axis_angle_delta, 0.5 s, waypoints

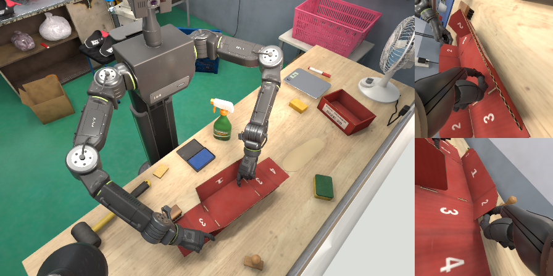R 631 -255 15, 10 10 -99, 68 72 14, 0, tips 28 66 79, 24 93 102, 5 34 53, -9 31 49, -19 31 46. L 562 63 22, 30 22 -93, -20 97 16, 0, tips 27 -66 79, 24 -92 102, 4 -34 54, -8 -32 50, -18 -32 46. Base. Camera 838 -388 919, -47 39 -79, 63 77 0

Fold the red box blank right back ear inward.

right position: -2.9 6.2 1.9; rotation: 0.00 0.03 1.00 9.4; thumb: 0.0 0.0 0.1; index: 0.0 0.0 0.0; middle: 0.0 0.0 0.1; ring: 0.0 0.0 0.0; little: 0.0 0.0 0.0
left position: 0.3 0.2 -1.2; rotation: 0.98 0.08 0.20 3.0; thumb: 0.0 0.0 0.0; index: 0.1 0.2 0.1; middle: 0.0 0.0 0.0; ring: 0.0 0.0 0.0; little: 0.1 0.0 0.0
base: 0.0 0.0 0.0
